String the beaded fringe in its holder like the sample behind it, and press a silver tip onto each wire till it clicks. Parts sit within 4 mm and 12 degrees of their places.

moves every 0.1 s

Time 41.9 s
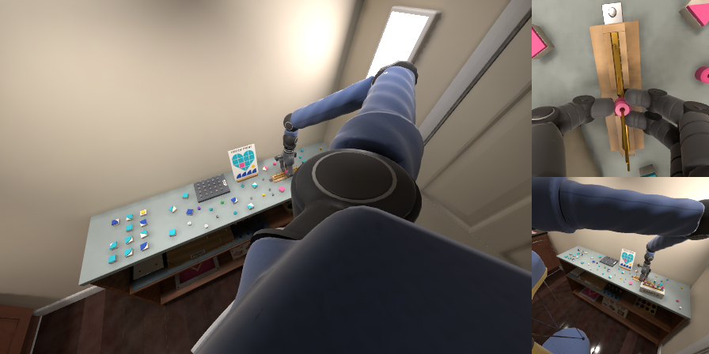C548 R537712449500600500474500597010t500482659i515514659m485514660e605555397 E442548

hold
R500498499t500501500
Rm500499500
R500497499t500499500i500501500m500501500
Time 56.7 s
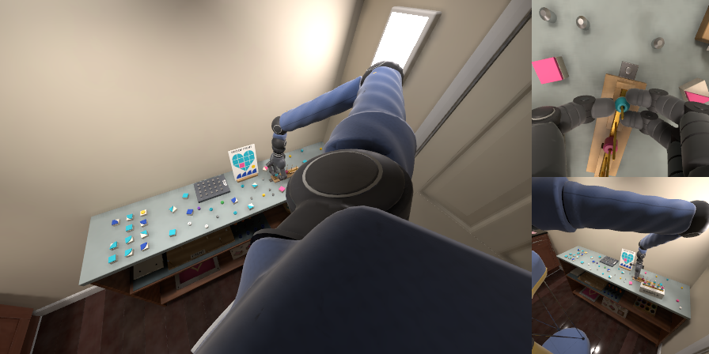C548 R522712442500600500443500582008t500483659i515516660m485510660e598557402 E442548

hold
Ri500498499
Rt500501500i500499500m500499500
R500497499t500499500i500501501m500501500
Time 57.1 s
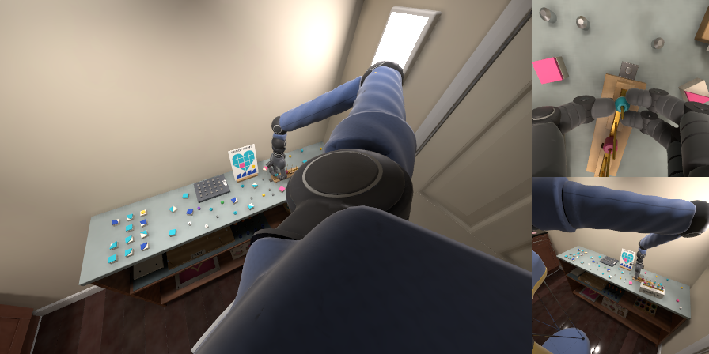C548 R522712442500600500443500582008t500482659i515516660m485510660e598557402 E442548

Rt500498500i500502500m500502499
R501495498t500496500i500504500m500504500
R501489498t500495500i500505500m500505500
R502480499t500497500i500504500m500509500
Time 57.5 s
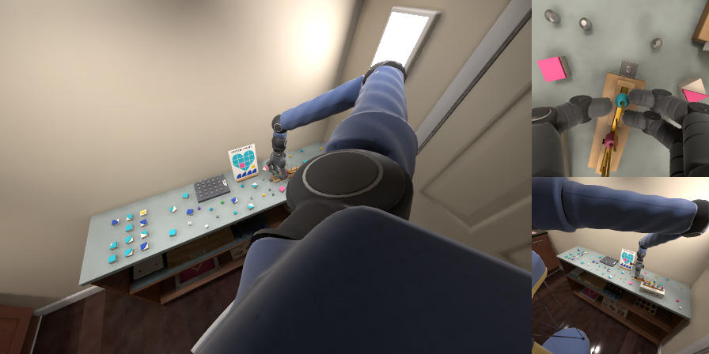C548 R522709442500600500443500582017t500478659i515520661m485514660e599556401 E442548

R507467500500501500500
R516457501500502500500
R530458503499504500500
R542463505499506500500
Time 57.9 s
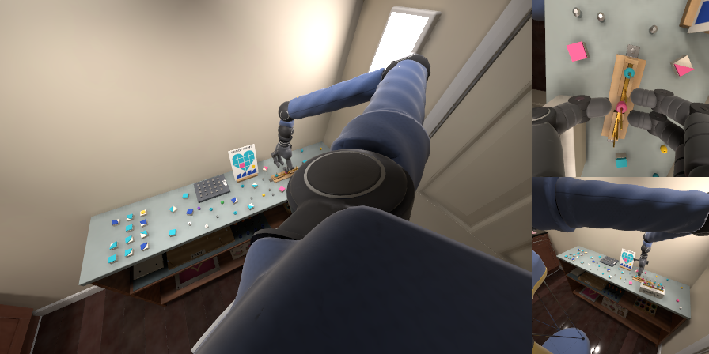C548 R532692444500600500447500585021t500477659i515521661m485521660e609550395 E442548

R548467507500508500500i500499500e538498473
R549471507500508500500e535503472
R555469508500508499500e535499470
R557470507500508500500e531494471
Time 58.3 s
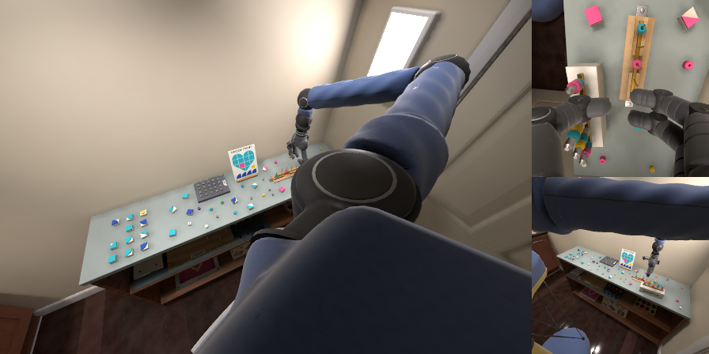C548 R553680447500600500456500590021t500477659i515521660m485521660e625548381 E442548

R555477507500508500500e525493475
R554483508500508500500e518494480
R554496508500508499500e513496485
R555507508500508499500e510498488
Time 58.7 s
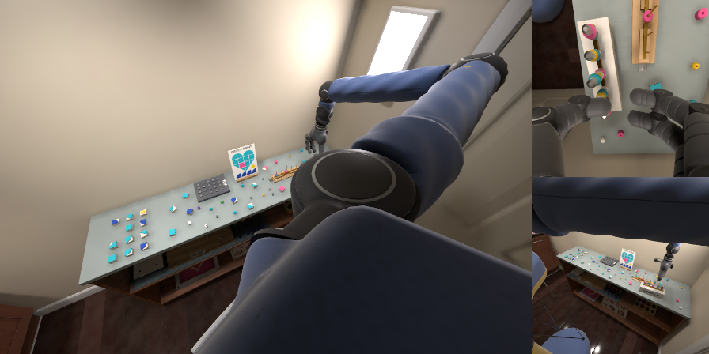C548 R577675451500600500468500595021t500477659i515521660m485521660e635544371 E442548

R554515509500508500500e508500491
R552520508500508500500e505501495
R550524507501508499500e499503501
R549527506501507499500e499506502
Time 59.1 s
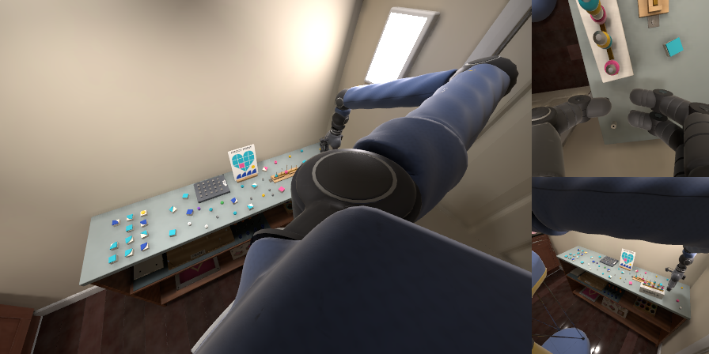C548 R600686454500600499479501598021t500477659i515521660m485521660e638545367 E442548

R548528507501507500500e497509504
R547528507501507500500e494507508
R546528506501507499500e492511510
R542525506501506499500
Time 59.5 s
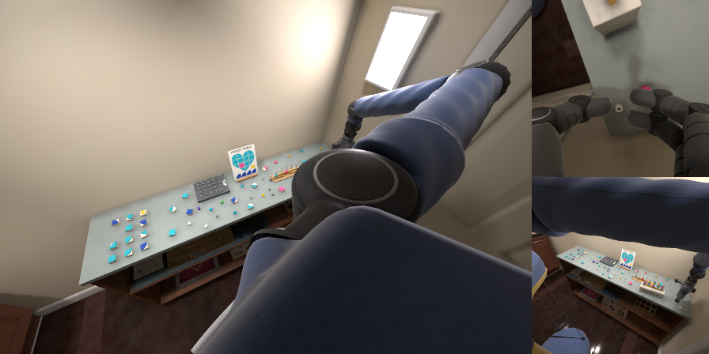C548 R621699457500600499490501599021t500477659i515521660m485521660e637548368 E442548

R533525505501505499500
R524524503501504499500
R514519501
R507512500501501500500
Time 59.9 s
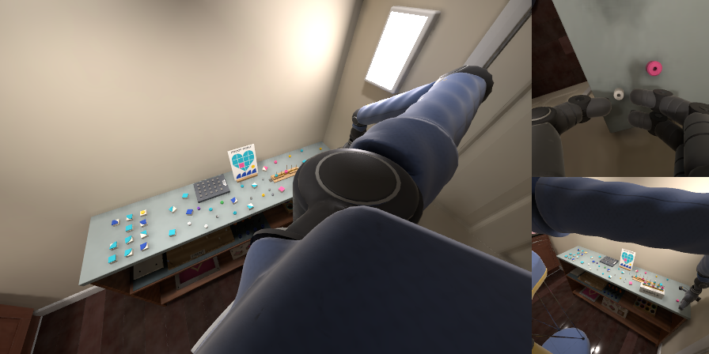C548 R630709459500600500494500600021t500477659i515520660m485521660e634552371 E442548

R501505499
hold
hold
hold
